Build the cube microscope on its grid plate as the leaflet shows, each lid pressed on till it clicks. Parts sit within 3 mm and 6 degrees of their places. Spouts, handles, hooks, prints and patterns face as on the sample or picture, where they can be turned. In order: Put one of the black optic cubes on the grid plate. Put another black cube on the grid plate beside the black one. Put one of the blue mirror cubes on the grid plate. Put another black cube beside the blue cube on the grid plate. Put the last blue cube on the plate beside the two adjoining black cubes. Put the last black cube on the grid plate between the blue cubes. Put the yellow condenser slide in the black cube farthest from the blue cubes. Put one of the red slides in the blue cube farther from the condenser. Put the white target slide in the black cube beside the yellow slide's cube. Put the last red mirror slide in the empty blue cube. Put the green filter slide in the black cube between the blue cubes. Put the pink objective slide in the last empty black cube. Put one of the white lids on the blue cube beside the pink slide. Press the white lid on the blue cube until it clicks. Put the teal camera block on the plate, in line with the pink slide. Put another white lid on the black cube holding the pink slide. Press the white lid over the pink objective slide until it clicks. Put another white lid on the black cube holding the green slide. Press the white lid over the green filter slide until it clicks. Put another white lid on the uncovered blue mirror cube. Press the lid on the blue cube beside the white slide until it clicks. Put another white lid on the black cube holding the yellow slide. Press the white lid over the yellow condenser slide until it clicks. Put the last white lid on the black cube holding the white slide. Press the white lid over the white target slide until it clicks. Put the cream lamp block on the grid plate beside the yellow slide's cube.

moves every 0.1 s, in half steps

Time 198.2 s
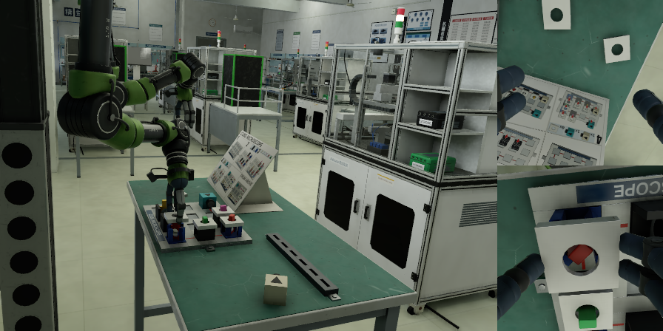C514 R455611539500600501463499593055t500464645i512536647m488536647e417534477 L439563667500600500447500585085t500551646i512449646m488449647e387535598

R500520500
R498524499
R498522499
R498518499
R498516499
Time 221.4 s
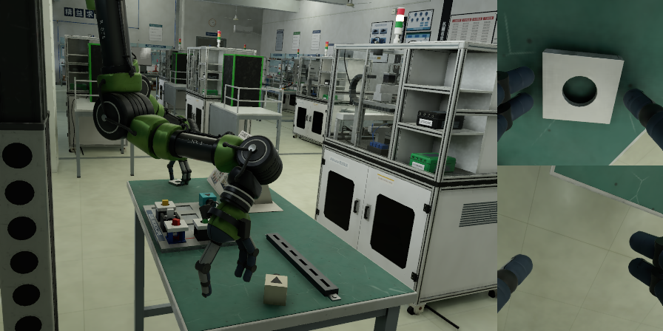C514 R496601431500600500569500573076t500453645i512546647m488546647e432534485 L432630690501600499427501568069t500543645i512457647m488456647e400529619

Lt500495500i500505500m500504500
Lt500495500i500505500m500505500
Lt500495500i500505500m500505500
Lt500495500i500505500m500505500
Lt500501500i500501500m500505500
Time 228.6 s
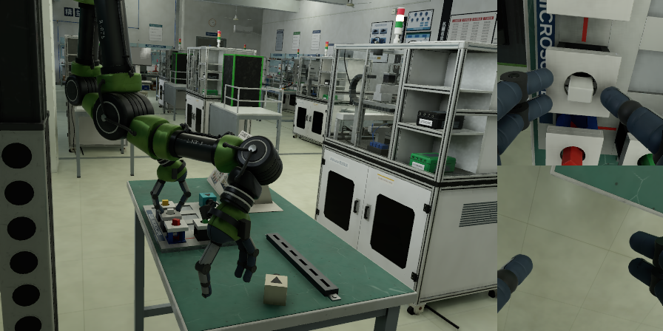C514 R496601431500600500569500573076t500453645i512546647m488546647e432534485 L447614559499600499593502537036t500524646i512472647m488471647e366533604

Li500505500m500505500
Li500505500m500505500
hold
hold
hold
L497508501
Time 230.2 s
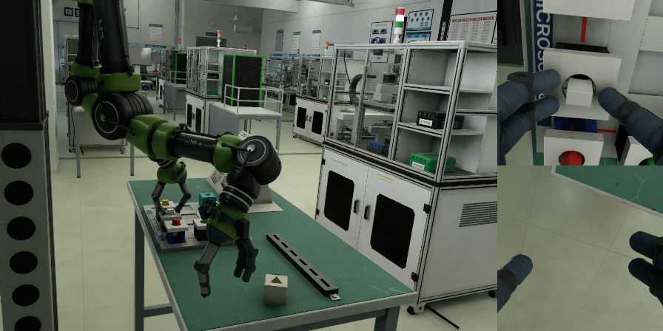C514 R495601431500600500569500573076t500453645i512546647m488546647e432534485 L447615559499600499593501537029t500523645i512477646m488477646e367533604

L497472501
L497470501
hold
hold
hold
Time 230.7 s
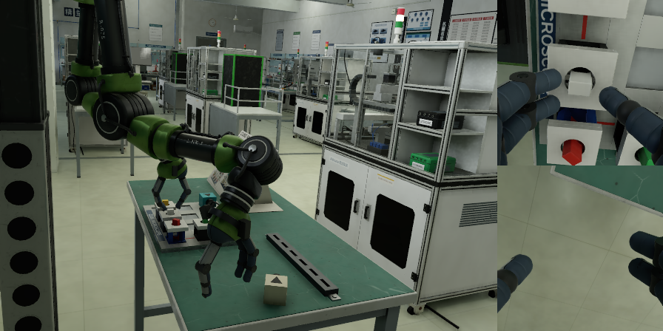C514 R496601431500600500569500573076t500453645i512546647m488546647e432534485 L447611559499600499593502537030t500524646i512477647m488477647e366533605

hold
hold
R510500519492506488500 L497480507500494500500
R519500538484512474500 L497460518500488500500
R530500559477522456500 L493446545500480500500
R536498571474530440500 L489444575500472500500
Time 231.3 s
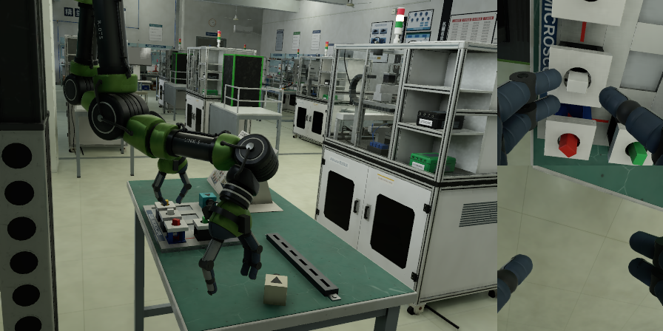C514 R499601436511599493572497569076t500453645i512546647m488546647e428535488 L447607562498600499591502542030t500524646i512477647m488477647e364532606

R538498578479534429500 L488456611500460500500
R541500581487538424500 L485470639502450501500
R546502585505544429500 L483484655502440501500
R555506589521548437500 L483492661503434499500
R561510591539550466500 L482498663503426499500
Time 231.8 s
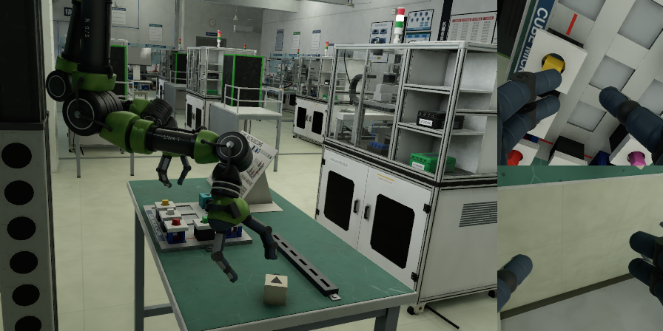C514 R509601452551583478580464548076t500453645i512546647m488546647e412534493 L444601589499600498571502570030t500524646i512477647m488477647e351530602

R566516589551550497500 L483500666503422499500
R564522582553548530500 L483500666502418501500
R561530574551544551500 L485500666502416501500
R553540562541538564500 L485502662504416501500
R545548550533534567500 L486502658504416501500
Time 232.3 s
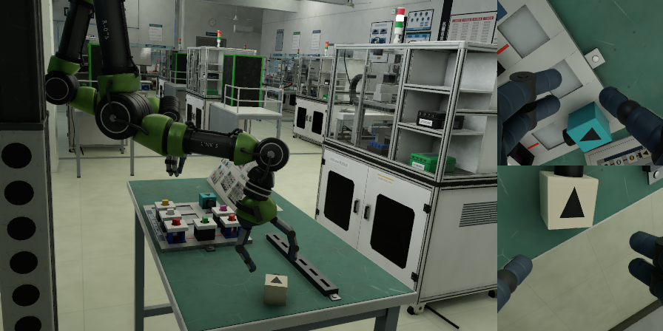C514 R521607468532594491595469506076t500453645i512546647m488546647e436534488 L442600622500600497523503597030t500524646i512477647m488477647e354531587

R531552536524528559500 L484500657504416501500
R519552523516520547500 L483500661504414501500
R506538513510512530500 L481500665504412501500
L483498667504412501500
L482498669502414501500
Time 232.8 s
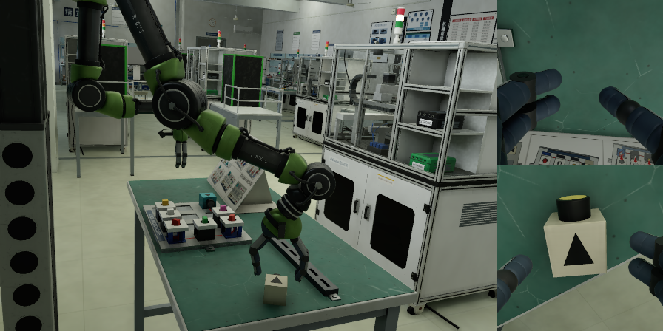C514 R525617473501600500600499491076t500453645i512546647m488546647e464525484 L439601653500600498464502593030t500524646i512477647m488477647e375535588

R496500500499502502500 L483498672502416501500
L483498672502420501500
L484498670503424503500
L484498668503430503500
L485496662501436503500
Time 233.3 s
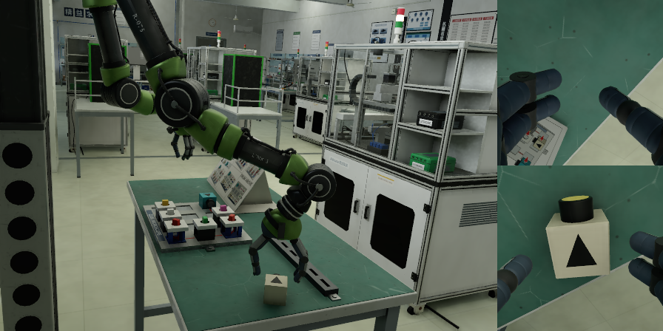C514 R524617473500600500599500490076t500453645i512546647m488546647e465524484 L436601688501600499420501560030t500524646i512477647m488477647e396532611

R498498499 L484496647502446501500
L485496630502458501500
L486496604502468501500
L491496582502478501500
L494496553502486501500
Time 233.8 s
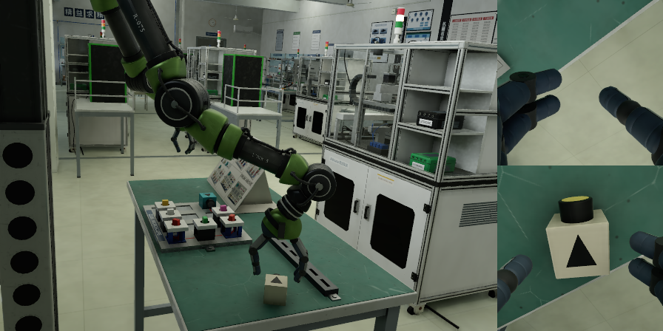C514 R524617474500600499599500490076t500453645i512546647m488546647e464524484 L434601713500600499406500534030t500524646i512477647m488477647e407520636

hold
hold
hold
hold
hold
L498498499
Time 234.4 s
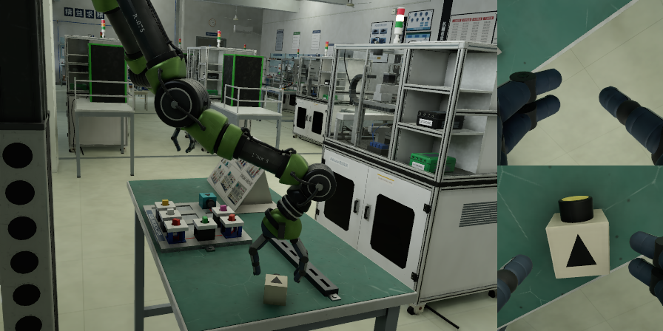C514 R524617473500600499599500490076t500453645i512546647m488546647e464524484 L433601717500600500405500531030t500524646i512477647m488477647e409517641

hold
L499498497
L499496497
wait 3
R498510499t500503500i500498500m500498500
R498522499502498501500t500505500i500495500m500496500
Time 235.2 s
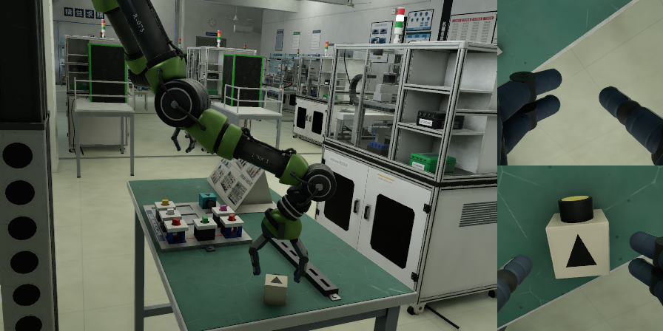C514 R524618473500600499599500490076t500453645i512546647m488546647e465524484 L433601717500600500405500531030t500524646i512477647m488477647e409517640

R499532497t500505500
R499534497t500505500i500495500m500495500
R497528497t500505500i500495500m500495500
R496522499t500505500i500495500m500495500
Rt500505500i500495500m500495500
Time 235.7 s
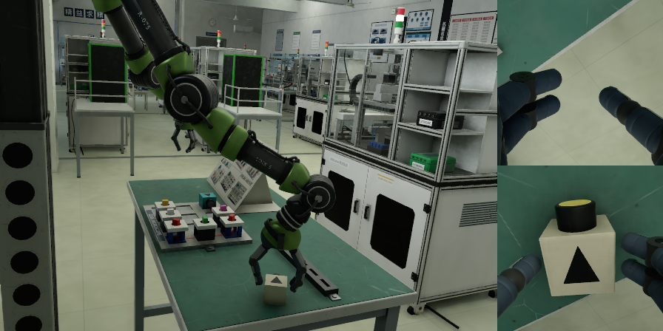C514 R524624473500600500600501491061t500461646i512539647m488539647e470521483 L433601717500600500405500531030t500524646i512477647m488477647e409517640

Rt500505500i500495500m500495500
Rt500505500i500495500m500495500
Rt500505500i500495500m500495500
Rt500505500i500495500m500495500
Rt500501500i500499500m500494500
Rt500504499i500497499m500497499
